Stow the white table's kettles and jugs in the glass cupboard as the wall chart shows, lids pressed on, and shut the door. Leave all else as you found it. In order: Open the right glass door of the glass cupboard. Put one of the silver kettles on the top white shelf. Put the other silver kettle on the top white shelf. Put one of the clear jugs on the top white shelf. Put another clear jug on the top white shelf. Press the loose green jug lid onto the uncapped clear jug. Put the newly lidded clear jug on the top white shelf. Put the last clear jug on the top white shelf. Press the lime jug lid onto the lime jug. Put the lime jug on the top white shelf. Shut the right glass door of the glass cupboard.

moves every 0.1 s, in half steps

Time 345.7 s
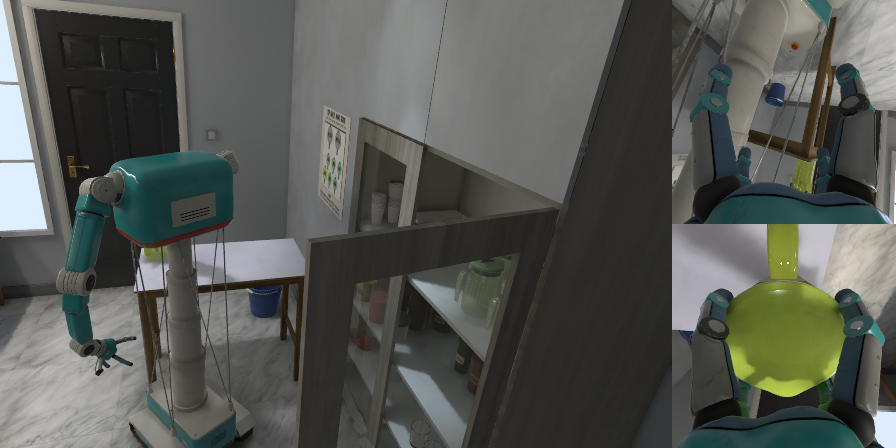C523 R269740776500600500406500535126t500429623i571500622m500569623r430500622e335658764 L302810600524570568439565454126t500573623i573500623m500427623r427500623e297700559

Rt500511503i469500505m500472505r529500505
Rt500525505i453500502m500455502r546500502
Rt500530505i449500500m500451499r551500499
hold
Ri450499499
Ri450499499r550499498
Rt500527504i450499499r550499498
Ri450499499r550499498
Ri450499499r550499498
R502496501i450498499r550498498
R500476500i451498499r550498498
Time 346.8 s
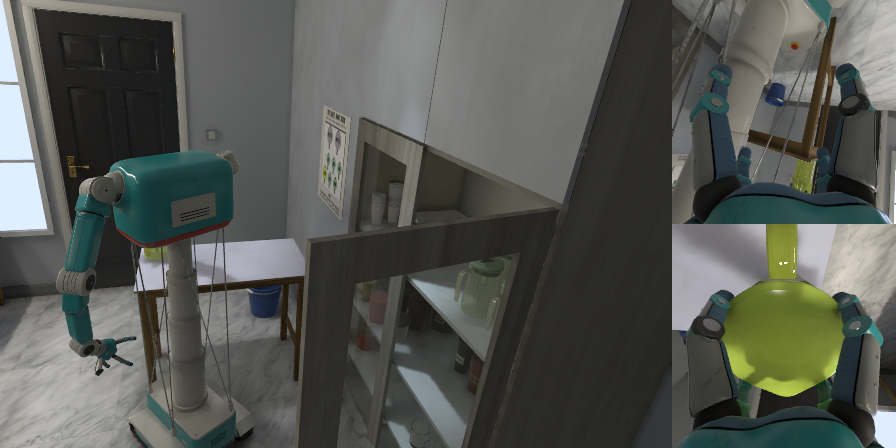C523 R269740776500600500406500535123t500430623i567500623m500566623r433500623e336658764 L302810600524570568439565454126t500573623i573500623m500427623r427500623e297700559

R500448500i451498499r550498498
R505416497i451498499r550498498e521446542
R512400493i451498499r550498498e528436548
R527398487500502500500i451498499r550498498e542436550
R539402480500504500500i451497499r550497498e551440548
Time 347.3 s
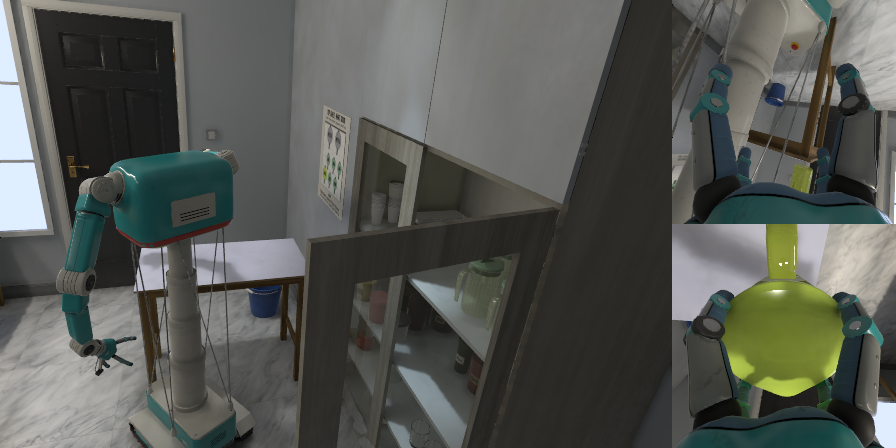C523 R272720775500600500406500535123t500430623i567500623m500566623r433500623e342645774 L302810600524570568439565454126t500573623i573500623m500427623r427500623e297700559

R548404477500504500500t500528504i451497499r550497498e554440545
R552408471498504499500i451497499r550497498e550442537
R555410470i451497499r550497498
R555408470498502499500i451497499r550497498
R554408472500504500500i451497499r550497498
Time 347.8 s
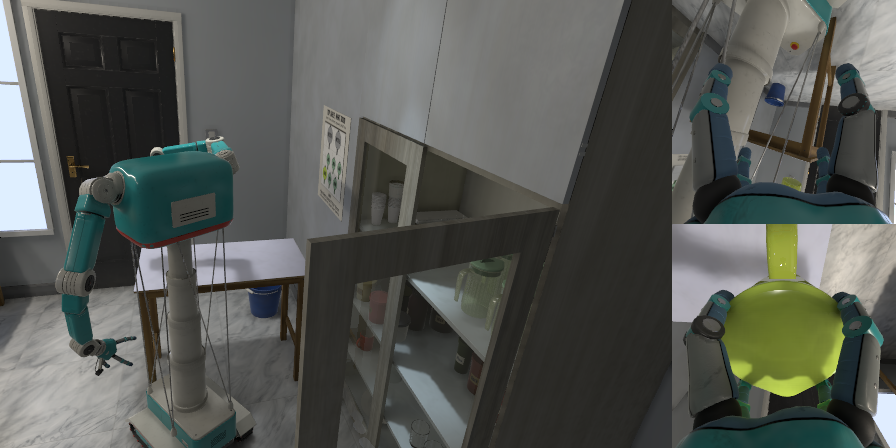C523 R287694767500600500408500539122t500430623i567500623m500566623r433500623e356630784 L302810600524570568439565454126t500573623i573500623m500427623r427500623e297700558

R554410472500504500500i451496499r550496498
R554410472498504499500i451496499r550496498
R554410472498504499500i451496499r550496498
R553410474i451496499r550496498e543446504
R553410474500504500500i451496499r550496498
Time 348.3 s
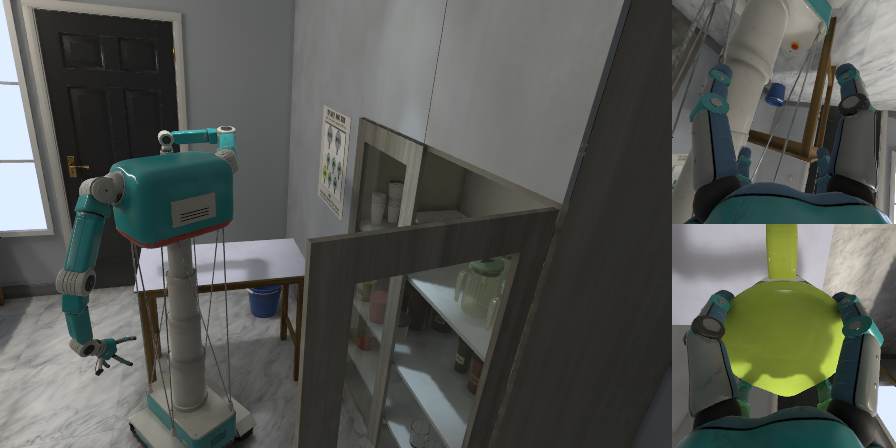C523 R301670760499600500409500542122t500430623i567500623m500566623r433500623e369616787 L302810600524570568439565454126t500573623i573500623m500427623r427500623e297700559

R552410471500504500500i451496499r550496498
R554412472501504498500i451496499r550496498
R551414475i451495499r550495498
R546420478500502500500i451495499r550495498
R537436482i451495499r550495498
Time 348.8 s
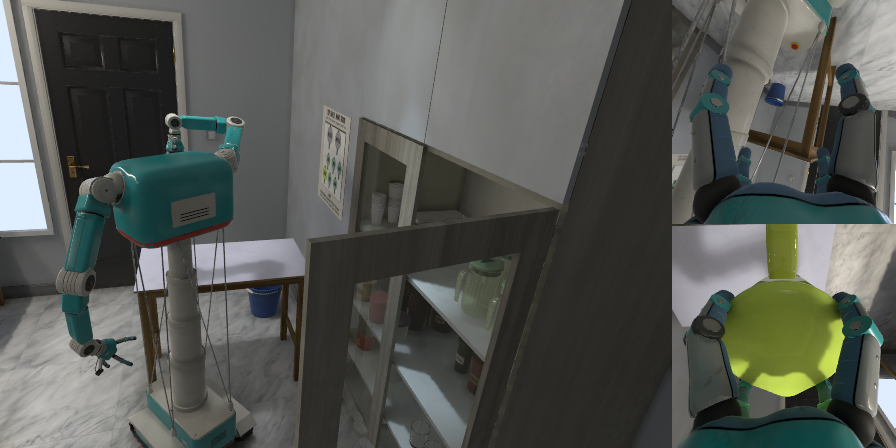C523 R315648754499600500410499544122t500430623i567500623m500566623r433500623e379605786 L302810600524570568439565454126t500573623i573500623m500427623r427500623e297700559

R527454485498502499500i451495499m499453499r550495498
R515474492i451495499m499453499r550495498
Ri451495499m499453499r550495498
Ri451495499m499453499r550495498
Ri451495499m499453499r550495498
Ri451495499m499453499r550495498
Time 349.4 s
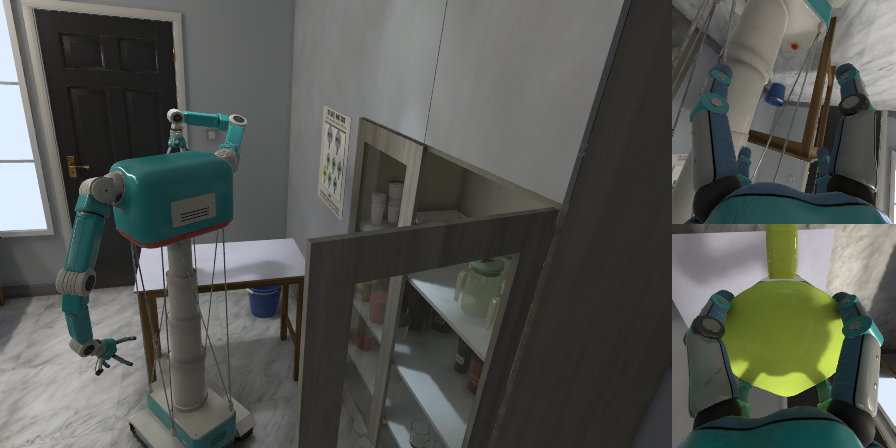C523 R317644752500600500411500545122t500430623i567500623m500566623r433500623e382602785 L302810600524570568439565454126t500573623i573500623m500427623r427500623e297700559

Rt500529504i451495499m499454499r550495498 B497500498
Ri451495499m499454499r550495498 B491500495
Ri451494499m499454499r550494498 B485500490
Ri451494499m499454499r550494498 B479500486
Ri451494499m499454499r550494498 B472500481
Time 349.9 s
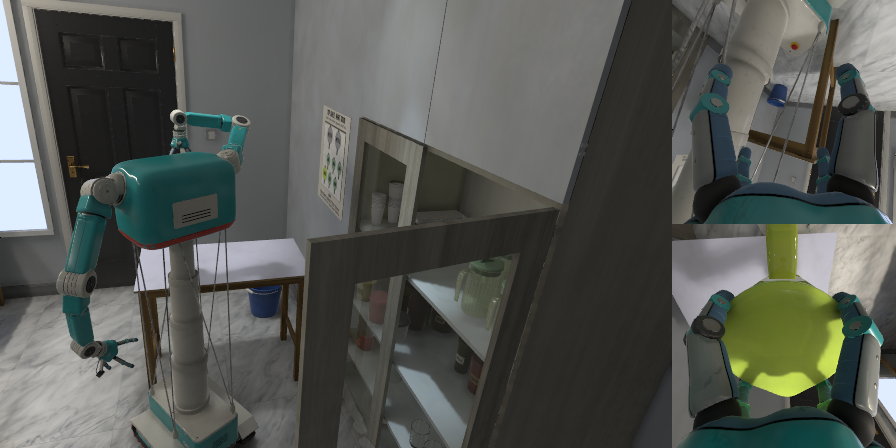C523 R323644749500600499411500547122t500430623i567500623m500566623r433500623e389602781 L305810597525570567439565455126t500573623i573500623m500427623r427500623e300700556

Ri451494499m499454499r550494498 B466500477
R505496497i451494499m499454499r550494498 B461500473
Ri452494499m499454499r550494498 B455499469
Ri452494499m499455499r550494498 B450499465
Ri452494499m499455499r550494498 B446499459
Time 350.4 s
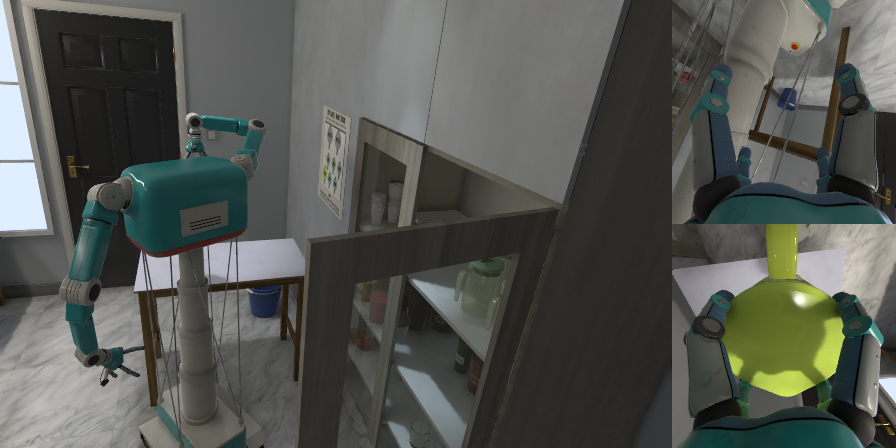C523 R346644736500600499415500553122t500430623i567500623m500566623r433500623e414602762 L317810586530570565436565460126t500573623i573500623m500427623r427500623e310700544

Ri452494499m499455499r550494498 B441500453
Ri452494499m499455499r550494498 L500498500 B437500449
R502496498i452494499m499455499r550494498 B434500446
Ri452494499m499455499r550494498 B431501441
R502496498500502500500i452494499m499455499r550494498 B429502437
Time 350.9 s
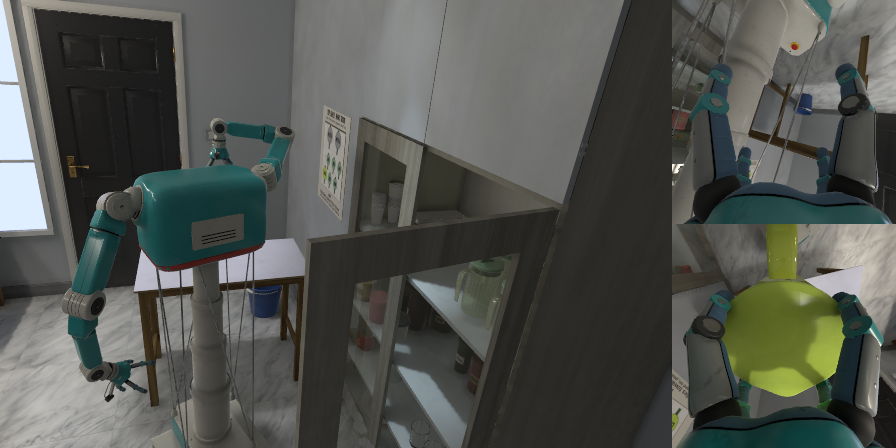C523 R382644712500600500422500563122t500430623i567500623m500566623r433500623e452602731 L334810567538570561431565468126t500573623i573500623m500427623r427500623e321700527

Ri452494499m499455500r550494498 B427502438
Ri452493499m499456500r550493498 B425502439
Ri452493499m499456500r550493498 B424503438
Ri452493499m499456500r550493498 B425503438
Ri452493499m499456500r550493498 B426503439
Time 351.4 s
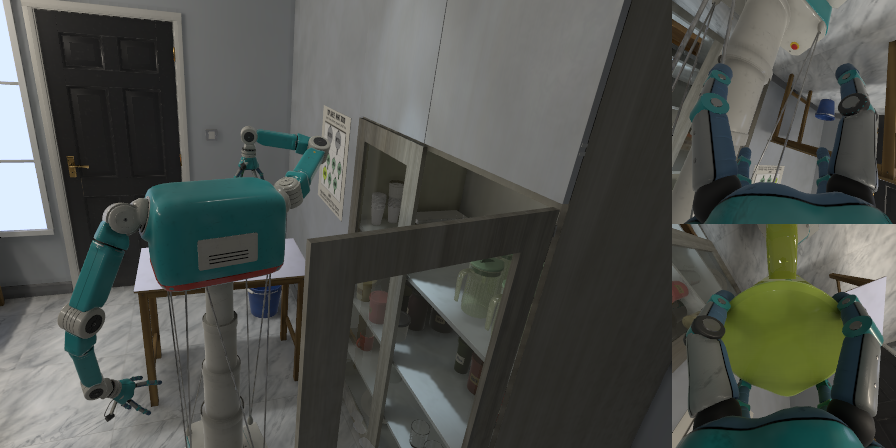C523 R420644679500600500434500575122t500430623i567500623m500566623r433500623e492602686 L350810544547570554427565479126t500573623i573500623m500427623r427500623e331700507

Ri452493499m499456500r550493498 B426503441
Ri452493499m499456500r550493498 B428503442
Ri452493499m499456500r550493498 B431503444
Ri452493499m499456500r551493498 B434503445
Ri452493499m499457500r551493498 B436504448
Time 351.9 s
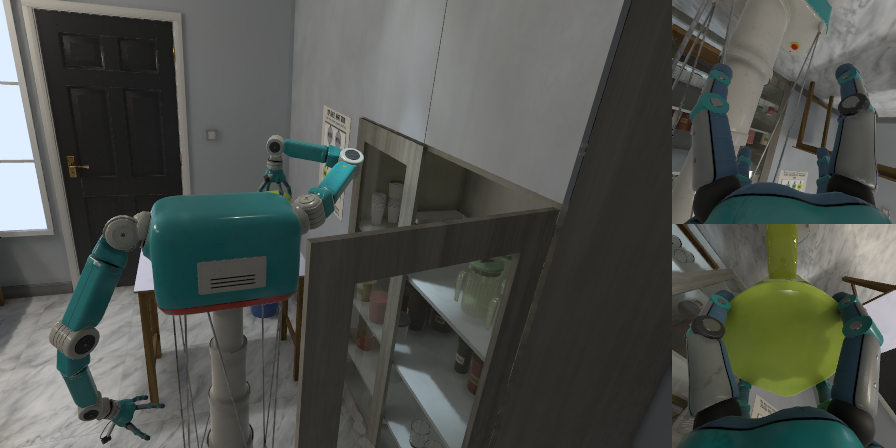C523 R452644643500600500446500584122t500430623i567500623m500566623r433500623e524602639 L362810520555570546425565491126t500573623i573500623m500427623r427500623e337700486

Rt500530504i452493499m499457500r551493498 B440504452
R498496499i452493499m499457500r551493498 B445503457
Ri452493499m499457500r551493498 B450503459
Ri452493499m499457500r551493498 B454504463
R499498503i453493499m499457500r551493498 B460504468
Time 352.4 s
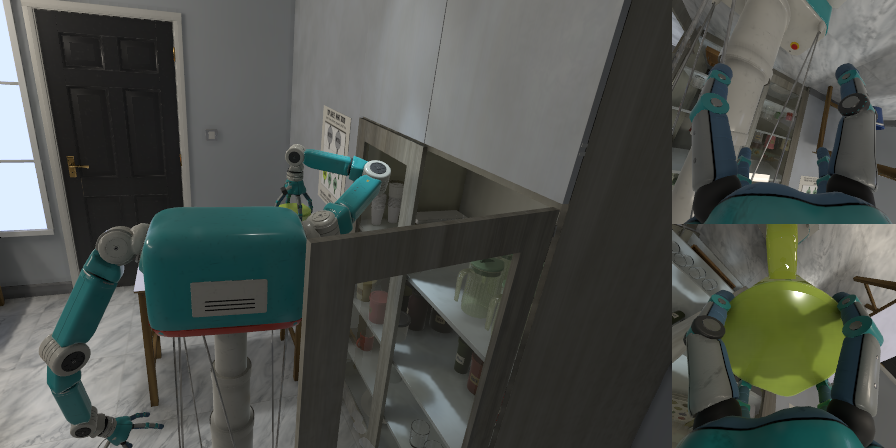C523 R474644612499600500457500590122t500430623i567500623m500566623r433500623e545602599 L368810502560570539424565501126t500573623i573500623m500427623r427500623e339700471

Ri453492499m499457500r551493498 B466503475
Ri453492499m499457500r551492498 B472503480
Ri453492499m499457500r551492498 B478503485
R499498503i453492499m499458500r551492498 L500498500 B484503491
R496496502i453492499m499458500r551492498 B491503496
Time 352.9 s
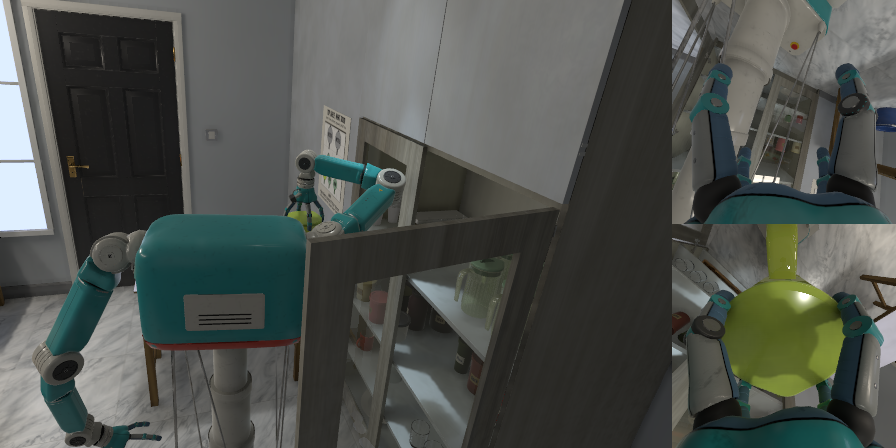C523 R483644596500600500464500593122t500430623i567500623m500566623r433500623e553602578 L370810493563570535424565506126t500573623i573500623m500427623r427500623e339700464

Ri453492499m499458500r551492498 B497503498
Ri453492499m499458500r551492498 B503503493
Ri453492499m499458500r551492498 B509502482
R501498502i453492500m499458501r551492498 B514502468
Ri453492500m499458501r551492498 L499498503 B518502455
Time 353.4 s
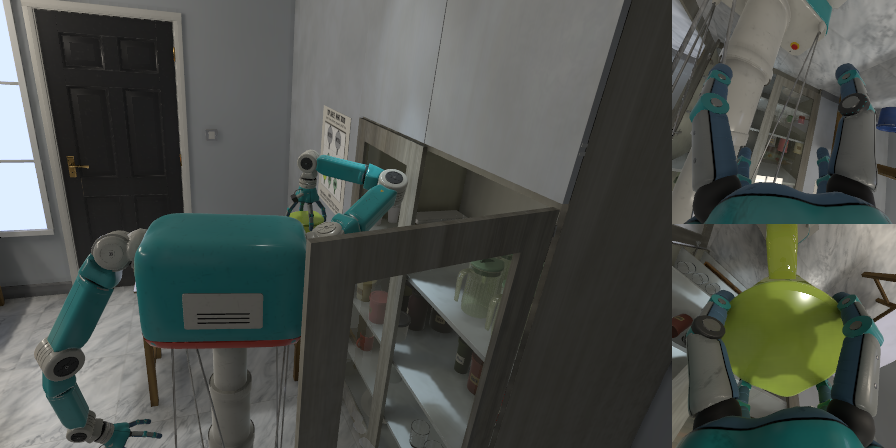C523 R485644596500600500466500594122t500430623i567500623m500566623r433500623e555602577 L370810496563570533424565508126t500573623i573500623m500427623r427500623e338700470

Ri453492500m499458501r551492498 B523501443
Ri453492500m499459501r551492498 B527500431
R504498502i453492500m499459501r551492498 B530499420
Ri453492500m499459501r551492498 B533498413
Ri453492499m499459501r550492498 L501498502 B536496408
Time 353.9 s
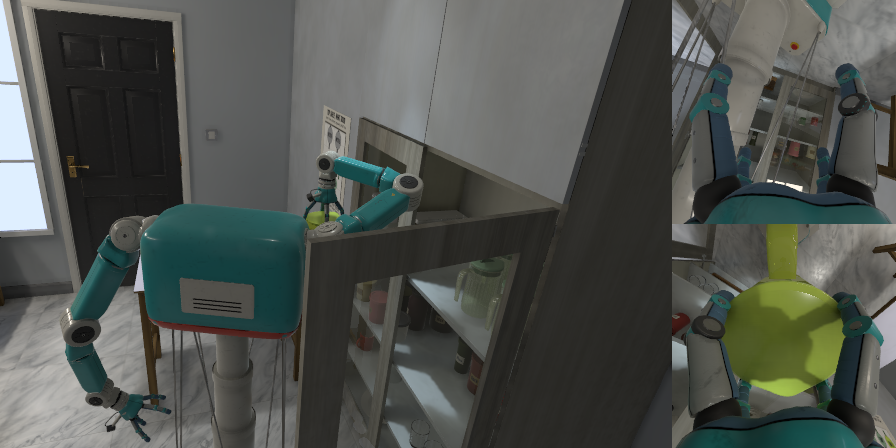C523 R501644600500600500484500599122t500430623i567500623m500566623r433500623e567602565 L369810523568570521427565521126t500573623i573500623m500427623r427500623e332700506

Ri453491499m499459501r550492498 B538494408
Ri453491499m498459501r550492498 B538493411
Ri453491499m498459501r551491498 B537492416
Ri453491499m498459501r551491498 B537490426
Ri453491499m498459501r550491498 B536488442
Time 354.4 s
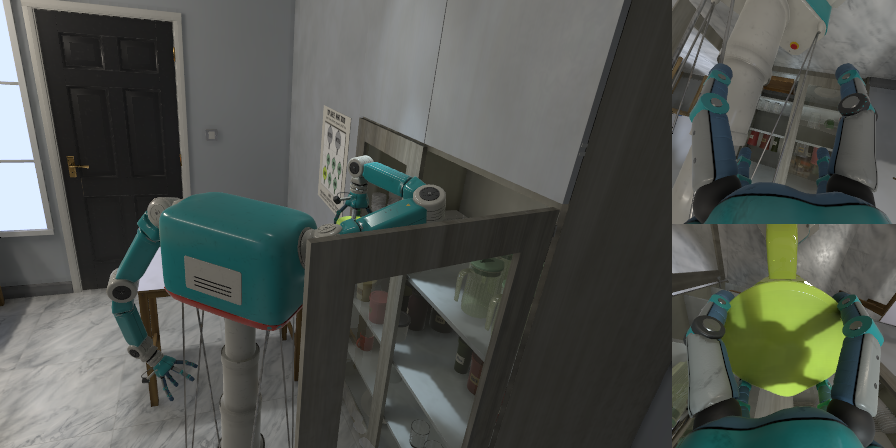C523 R530644593500600500521500598122t500430623i567500623m500566623r433500623e579602539 L380810570572570494440565547126t500573623i573500623m500427623r427500623e338700564

Ri453491499m498460501r550491498 B533487452
R502498501i453491499m498460501r550491498 B529487455
Ri453491499m498460501r551491498 L497498496 B526486465
Rt500531504i453491499m498460501r551491498 B522484476
Ri453491500m498460501r550491498 B518483484
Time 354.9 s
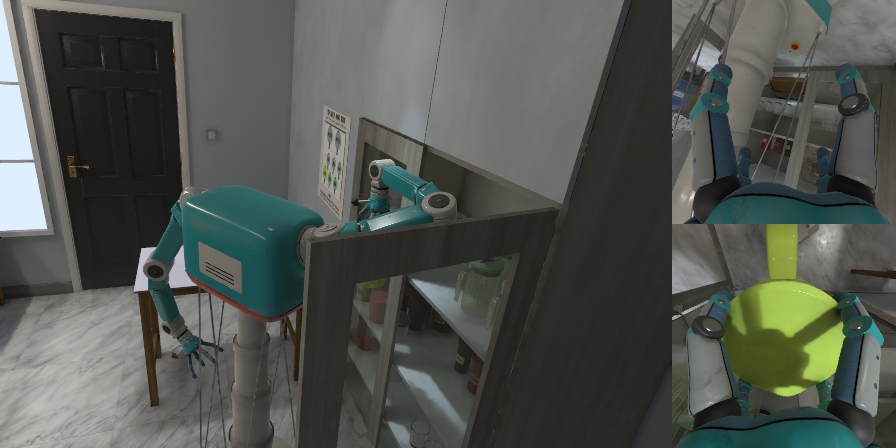C523 R547644587500600500542500591122t500430623i567500623m500566623r433500623e583602524 L395810597569570479452565558126t500573623i573500623m500427623r427500623e353700599

R500498500i454491500m498460501r550491498 L500498500 B513483493
R496496499i454491500m498460501r550491498 B507482504
R494494498501498498500i454491500m498460501r550491498
Ri454491500m498460502r550491498
Ri454491500m498461502r550491498
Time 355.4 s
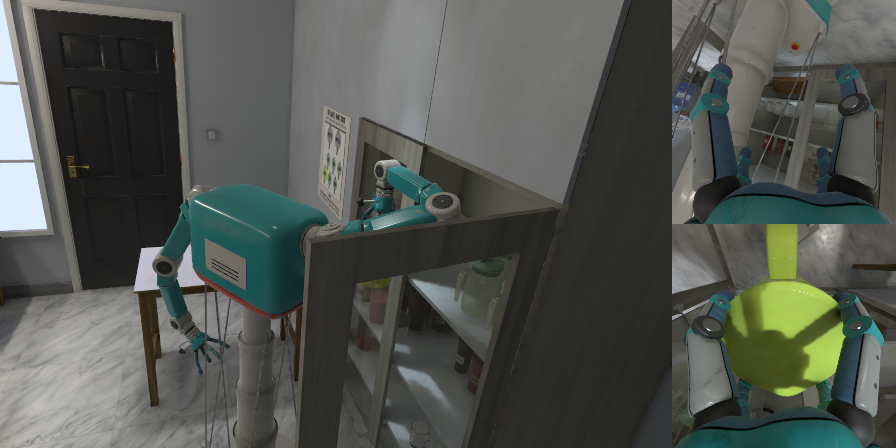C523 R551644589500600500543500590122t500431623i567500623m500566623r433500623e585602525 L398810601568570477453565559126t500573623i573500623m500427623r427500623e357700605

Ri454491500m498461502r550491498
Ri454490500m498461502r550491498
Ri454490500m498461502r550491498
Ri454490500m498461502r550491498
Ri454490500m498461502r550490498
